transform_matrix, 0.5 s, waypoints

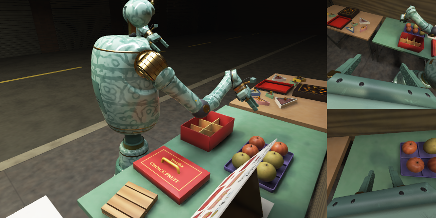R 613 -304 172, 43 -54 -72, -79 -62 -1, 41. L 367 364 417, 51 -58 -63, -82 -56 -13, 110. Base. Camera -274 -1036 637, 38 83 -41, 91 -42 -1
right matrix: 0.441 -0.786 0.434 0.613 -0.566 -0.619 -0.544 -0.304 0.696 -0.006 -0.718 0.172; gripper: 0.041
left matrix: 0.278 -0.816 0.507 0.367 -0.584 -0.562 -0.585 0.364 0.762 -0.134 -0.633 0.417; gripper: 0.110
base: 0.000 0.000 0.000

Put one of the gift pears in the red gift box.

right matrix: 0.550 -0.732 0.403 0.534 -0.558 -0.681 -0.475 -0.492 0.622 0.036 -0.782 0.159; gripper: 0.091
left matrix: 0.277 -0.816 0.507 0.367 -0.585 -0.562 -0.584 0.363 0.762 -0.135 -0.633 0.418
